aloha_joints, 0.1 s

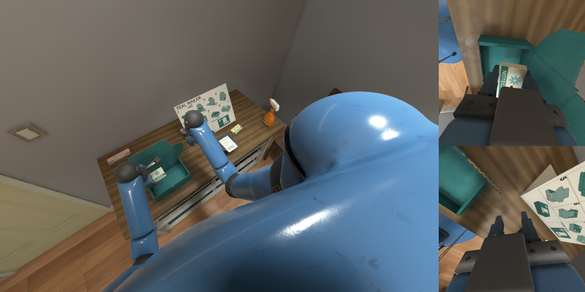R joints -4 14 114 1 -110 -54, 543 -175 181, 30 4 -95, 82 -51 24, 40. L joints -17 6 115 -1 -107 108, 485 92 135, 24 -6 -97, 97 3 24, 51. Torso joints 633. Base. Camera 88 -40 821, 45 -31 -84, -57 -82 0
[-0.303, 0.111, 2.012, -0.013, -1.869, 1.886, 0.55, -0.077, 0.240, 1.986, 0.022, -1.916, -0.950, 0.42, 0.633, 0.000, 0.000, 0.000]

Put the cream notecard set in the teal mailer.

[-0.358, 0.184, 1.870, -0.003, -1.927, 1.963, 0.51, -0.076, 0.241, 1.985, 0.023, -1.915, -0.950, 0.42, 0.633, 0.000, 0.000, 0.000]
